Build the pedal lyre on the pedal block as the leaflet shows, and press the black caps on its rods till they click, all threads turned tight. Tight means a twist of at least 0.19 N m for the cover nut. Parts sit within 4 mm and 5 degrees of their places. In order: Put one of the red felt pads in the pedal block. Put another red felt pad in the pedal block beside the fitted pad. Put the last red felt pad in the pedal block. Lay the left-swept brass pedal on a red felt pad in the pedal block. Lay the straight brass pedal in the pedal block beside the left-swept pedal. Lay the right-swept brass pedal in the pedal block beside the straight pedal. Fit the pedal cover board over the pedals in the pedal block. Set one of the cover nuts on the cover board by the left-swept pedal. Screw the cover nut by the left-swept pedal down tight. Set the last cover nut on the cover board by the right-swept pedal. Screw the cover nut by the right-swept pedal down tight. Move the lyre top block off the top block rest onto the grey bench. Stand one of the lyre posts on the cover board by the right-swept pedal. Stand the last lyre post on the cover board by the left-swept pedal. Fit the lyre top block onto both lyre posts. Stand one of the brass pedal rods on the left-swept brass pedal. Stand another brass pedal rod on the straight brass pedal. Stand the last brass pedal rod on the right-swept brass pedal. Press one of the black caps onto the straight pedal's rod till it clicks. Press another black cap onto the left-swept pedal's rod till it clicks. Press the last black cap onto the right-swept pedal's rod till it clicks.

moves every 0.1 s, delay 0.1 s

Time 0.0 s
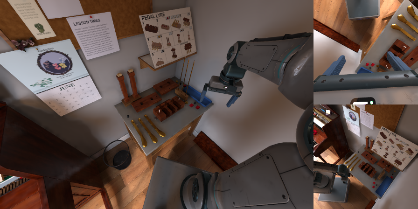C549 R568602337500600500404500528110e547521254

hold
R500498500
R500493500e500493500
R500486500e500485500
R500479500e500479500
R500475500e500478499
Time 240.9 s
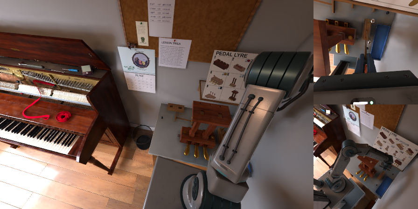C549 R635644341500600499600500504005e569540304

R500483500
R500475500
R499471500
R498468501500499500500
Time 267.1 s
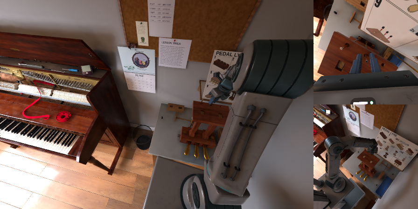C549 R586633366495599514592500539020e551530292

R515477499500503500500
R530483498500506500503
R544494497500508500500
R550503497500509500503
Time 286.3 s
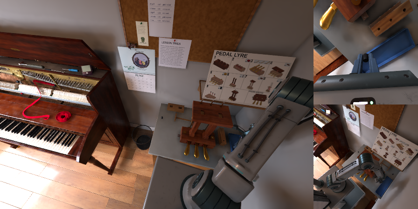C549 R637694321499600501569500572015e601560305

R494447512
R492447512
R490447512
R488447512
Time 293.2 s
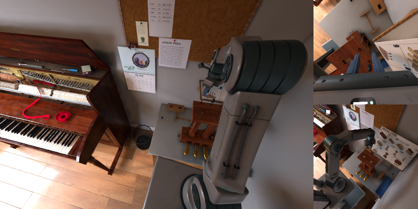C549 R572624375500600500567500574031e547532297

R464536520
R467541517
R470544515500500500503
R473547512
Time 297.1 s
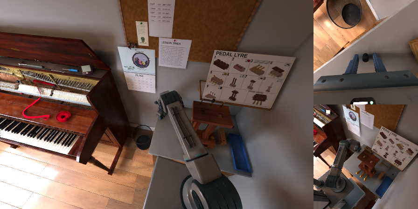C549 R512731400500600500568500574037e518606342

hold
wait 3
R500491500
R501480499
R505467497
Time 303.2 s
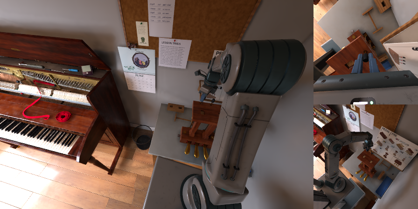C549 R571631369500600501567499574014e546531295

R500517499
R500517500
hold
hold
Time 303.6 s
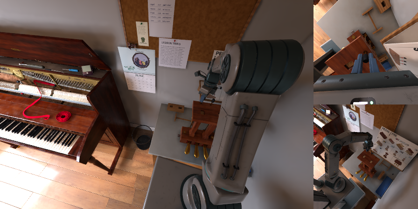C549 R572633370500600501567499574015e547532296

hold
R500508499
R500503499
R500499500
R500495500500500500513
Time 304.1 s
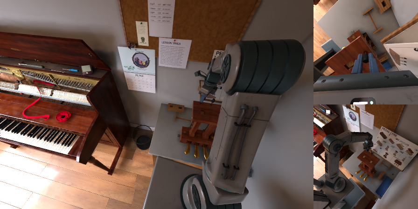C549 R571632369500600500567500574014e546531295

R500495499
hold
hold
hold
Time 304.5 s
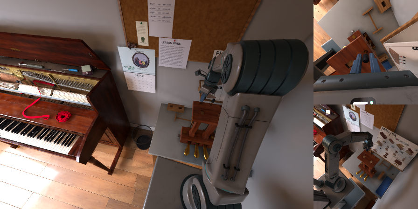C549 R571631369500600501567499574028e546531294

hold
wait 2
R500491500
R501482500
R508476496
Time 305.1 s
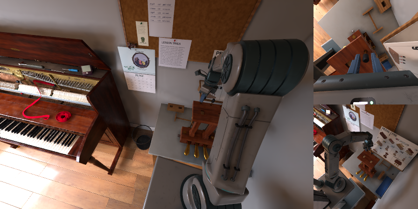C549 R571628369500600501567499574027e546530293

R517477490500501500500
R531483483502502499500
R542490478503503499500
R548497475504503499500
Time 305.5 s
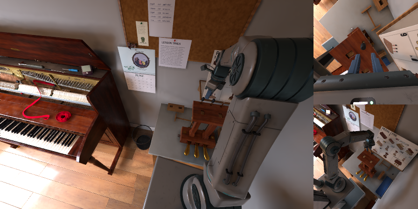C549 R578621365501600502568498573027e548528288

R550502476504503498503
R550507476504503498500
R549511477504503497500
R548515478505503497500
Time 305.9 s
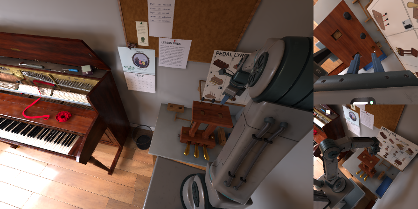C549 R598621356503600507571493570030e553527283

R547520480506502496500
R545525483506502496500
R543531486507503496500
R540536490508503495500
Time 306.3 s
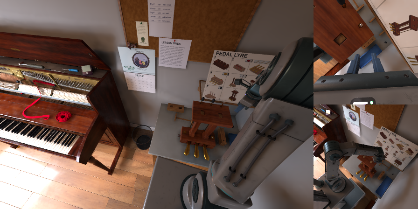C549 R618629347508599515573484566030e559528284

R536541492508503494500
R531544496508503494500
R528547499508504495503
R526549502508504495500
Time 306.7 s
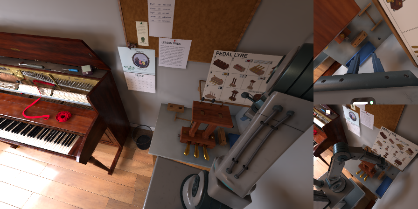C549 R633645344516595525574472561030e570532290

R524549505508505495500
R521550508508506496500
R519551510508508497500
R519550513509510498500e574542474
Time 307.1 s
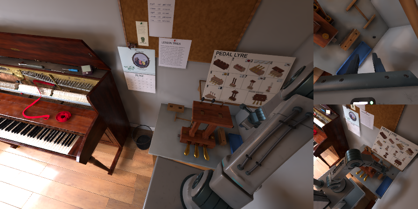C549 R644668346525591535577460550033e597545290

R519548515510511499500e571550473
R518545519511513500500
R517542520511515502500
R516537520510517503500
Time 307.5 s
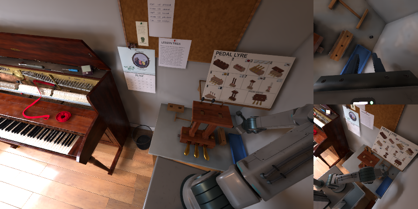C549 R652688352532586541584454530033e621566282

R516531519509517505500
R514525519509517506500
R513521517508517506503
R513518516508517506500
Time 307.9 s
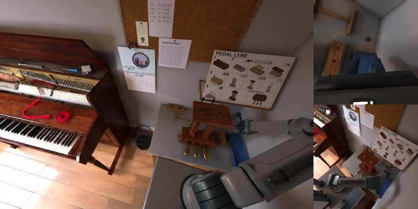C549 R658700358536583542590458507033e628579282

R512515516507516507500
R513514515507516507500
R512512515507517507500
R512511514507517507500
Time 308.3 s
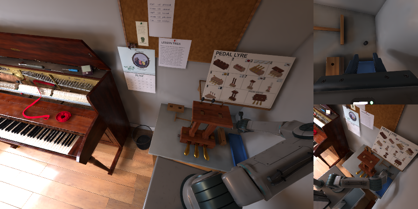C549 R664707365538583542592469478036e632591285

R512510513506517507500
R511509513506517507500
R511508514506517507500
R511508513506516508500
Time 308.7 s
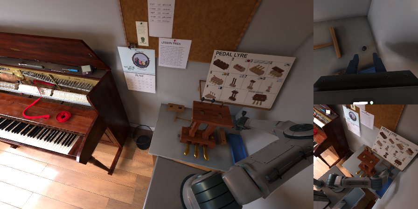C549 R668712370539583540587482453036e632598289

R511508513506516508500e500518508
R510508512505516507500
R509507511505516506500
R507507509504512505500
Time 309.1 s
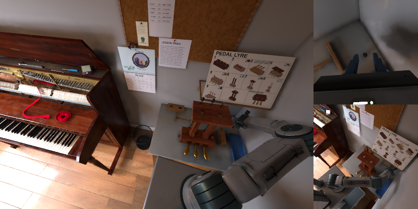C549 R672715375539584537576493436036e631603292

R505508506502508503500
R503504503501504501500
hold
hold
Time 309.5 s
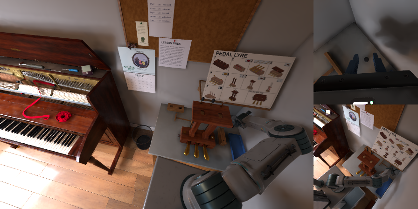C549 R674717377539585536567500426036e631608294

R500509499
R499518499
R498525499
R499524499
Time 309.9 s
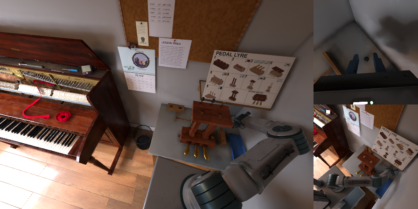C549 R674721377539585536567500426036e631611295

R500520499
R500514500
R500508500
hold
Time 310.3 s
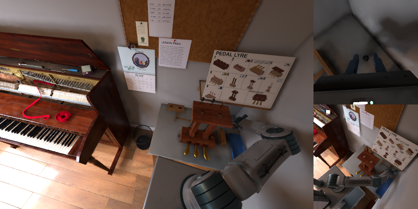C549 R674730377539585536567500426036e630618296

hold
hold
R499499500500500500463
hold
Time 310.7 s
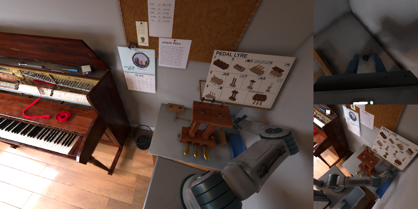C549 R674730377539585536567500426034e630618296

hold
hold
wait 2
R500491500
R499480499500499501500
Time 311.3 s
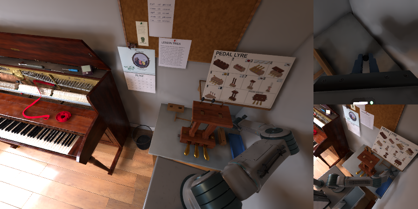C549 R674730377539585536567500426014e630618296

R493468494502498502500
R484463486504496503500e511464472
R477460479506494504500
R471459475507493505500
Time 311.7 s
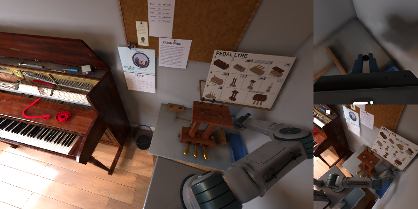C549 R670716373536584540570504429014e633607290

R468457475507492506500
R467456476507492506500
R469453478507491505500
R472455482505491504500
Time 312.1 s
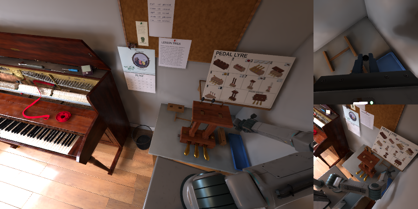C549 R658699364525582552577516438014e636591271

R483470489503494502500
R493489497
hold
hold
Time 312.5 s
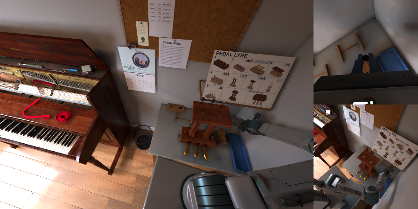C549 R652688360519580557580520444014e634580262

hold
hold
R491479497501497500500
R482456494501494501500
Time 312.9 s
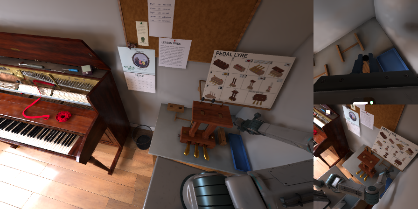C549 R651688360519580557580521444014e634580262

R478443494501492500500
R479445498500492500500
R481446502499492499500
R482447504499492498500
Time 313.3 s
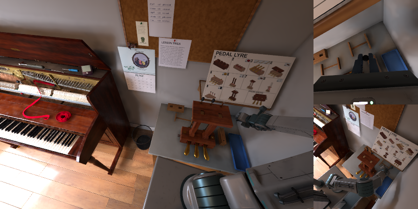C549 R642663358512579559587521455014e612550270

R487464503
R496486500499498500500
hold
hold
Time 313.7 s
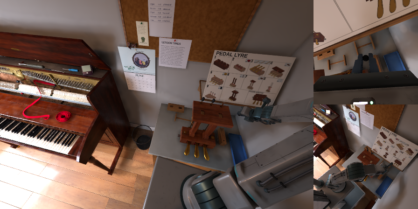C549 R639654359510580559589519459014e600541275

R488480504499497498500
R478460507497494497500
R469450509496493495500
R465454509496492495500
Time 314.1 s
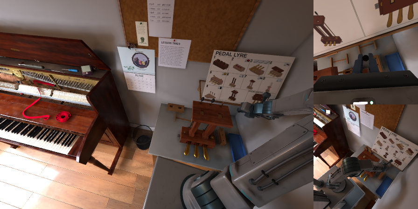C549 R634644361509581558592516463014e591536277

R462460509496492495500
R457465509496493495500
R452471510496494494500
R454477508496494494500
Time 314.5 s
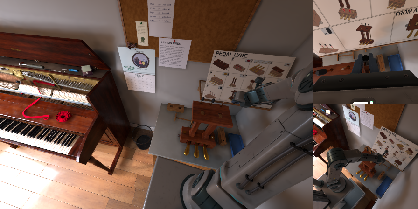C549 R617628364510583554596507472014e570527276

R464487506497495495500
R475496504498497497500
R487500503
R496500501500499500500
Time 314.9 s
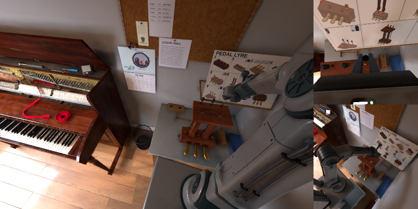C549 R603623367512585552598499478014e559524273

R500500500
hold
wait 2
R500501500
hold
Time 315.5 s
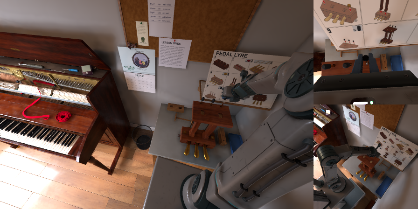C549 R603623367512584552598500479014e559524273

hold
hold
R500500499
R499501497
R499502496
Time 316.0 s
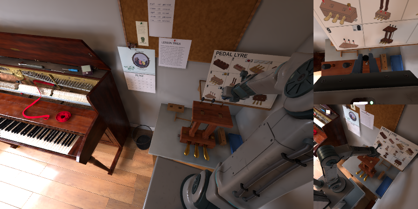C549 R602623367512584552598500479014e559524273

R499502495
R500502495
R500502495
R499503495
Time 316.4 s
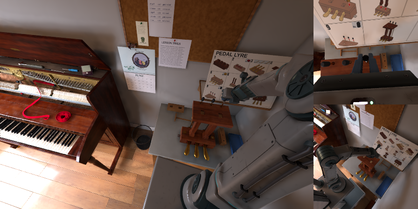C549 R602624365512584552598500479014e559524272

R499503496
R499503497
R500504498
R500505499
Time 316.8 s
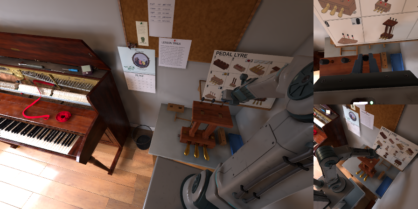C549 R602625363512584552598500479014e559524271

R500506500
R500506500
R500505500
R500505500
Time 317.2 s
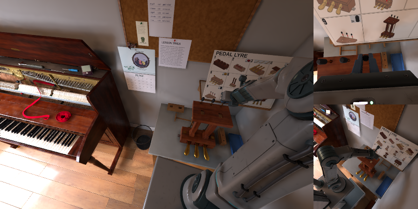C549 R602628363512584552598500479014e560524272

R500505500
R500504500
hold
hold
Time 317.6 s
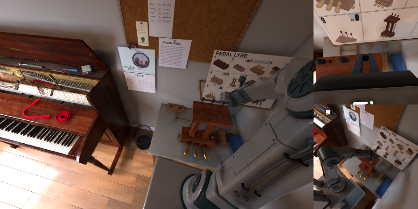C549 R602629363512584553598500479014e560524273

R500506500
R500509500
R500512500
R500512500
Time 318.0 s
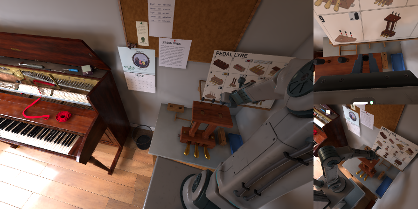C549 R602630363512584553598499478014e561524273

R499515499
R499517500
hold
R499517500
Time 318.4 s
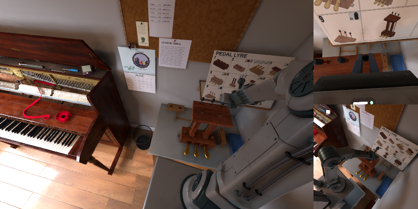C549 R602631364513583554598499478014e562525274

hold
R499516500
R499515500
R499511500
R499506500
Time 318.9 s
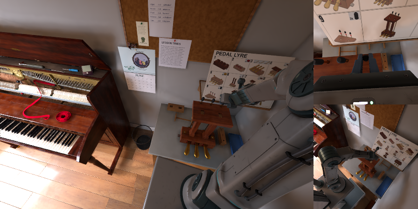C549 R602631364513583554598499478014e562525274

R499501500
R499497500498500501514
R500496499
hold
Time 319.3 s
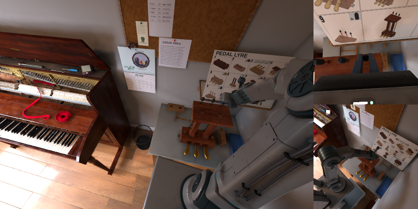C549 R602630363512584553598499478026e561524273

R500500500
hold
hold
hold
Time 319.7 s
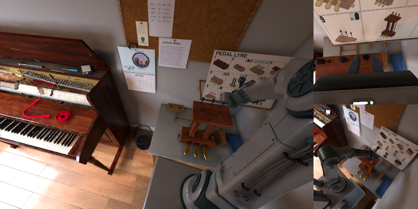C549 R602629363512584552598500478028e560524273

hold
R500491500
R500481500499499500503
R498474499497495498500
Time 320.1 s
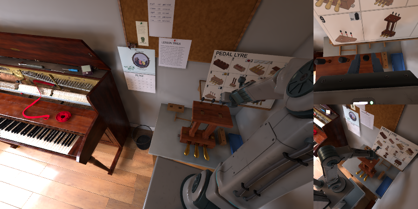C549 R602629363512584552598500478028e560524272

R495476497494489495509
R492484495490481492500
R489493492486474490508
R486499491485469490500
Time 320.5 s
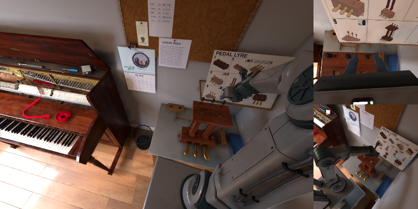C549 R599619362509589545600490499049e556523269

R485500492485468491507
R485497491485468492500
R484495491484468493504
R483493491484467495500
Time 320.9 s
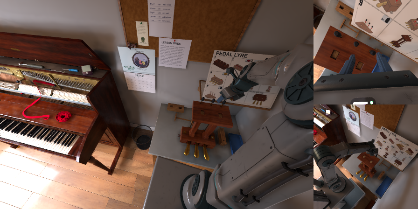C549 R594618358505595531590482540055e556523270

R483492491485467497500
R485491491486468498500
R485492492487470499500
R488495494489476500500
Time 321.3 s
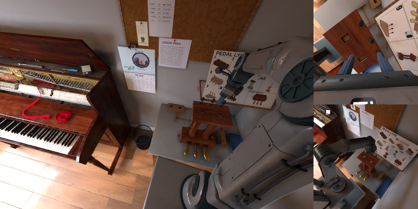C549 R587615354502599511561490579059e556523272

R492497496493484501500
R496499497496492501500
hold
hold
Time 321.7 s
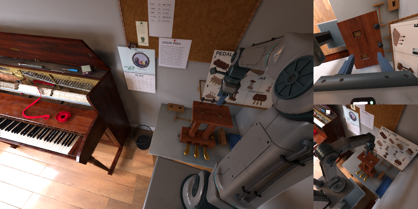C549 R584613352500600500539500592059e556524274

hold
hold
hold
hold
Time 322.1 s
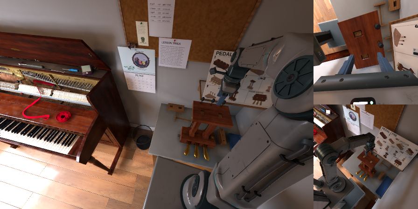C549 R583614352500600500538500592059e556524274

hold
hold
hold
hold
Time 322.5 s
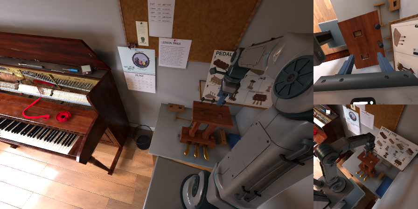C549 R583614352500600500539500592059e556524274

done
